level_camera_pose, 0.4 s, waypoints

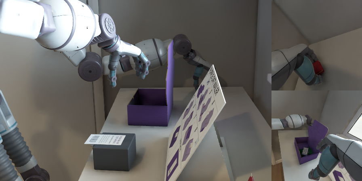R -44 324 1320, -3 96 29, 82 -14 56, 93, tips 22 1 153, 30 115 155, 6 114 154. L 321 514 1820, 0 100 0, -94 0 -35, 60, tips 21 -18 153, 30 -98 154, 6 -98 154. Base. Camera 543, -1 27 96, 100 4 0
R489581580497596529582486556093t500500500i500500500m500500500 L580628705500600500406500465060t500500500i500500500m500500500 B500500500

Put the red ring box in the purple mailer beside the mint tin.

R489581580497596529582486556094t500499500 L580629705500600500406500465052t500495500i500505500m500505500
